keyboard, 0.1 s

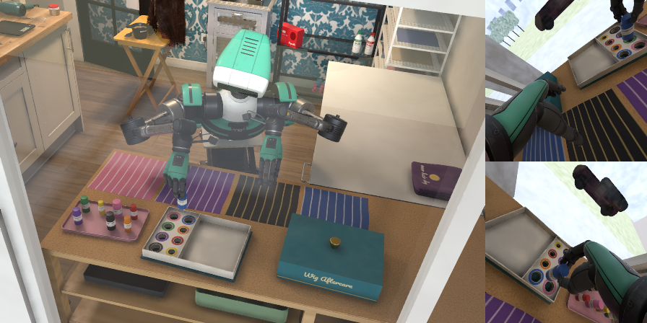R -137 1036 1224, -1 100 0, -14 0 -99, 20, tips 15 28 124, 24 65 125, 7 62 125, -10 42 56, -22 42 51. L 145 1018 1333, 0 100 0, 14 0 99, 96, tips 15 12 123, 21 -106 124, 4 -106 125, -13 -107 122, -28 -104 102. Base. Camera 1993, 4 59 81, 100 -7 0

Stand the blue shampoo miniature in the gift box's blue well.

R> d3 f13 x15
